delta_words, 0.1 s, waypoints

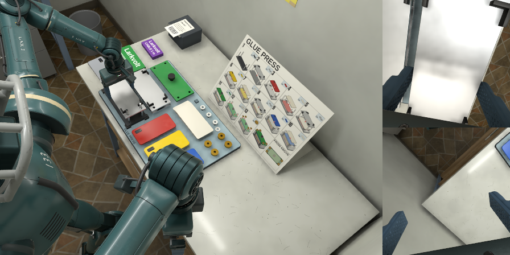R -4 617 195, 0 100 0, -7 0 100, 110. L -232 969 799, 0 100 0, -83 0 -56, 86. Base. Camera 1054, 3 84 55, 100 -4 0

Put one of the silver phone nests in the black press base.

R down 1 L down 42 near 1 tipaway 0 close 7 B500500500
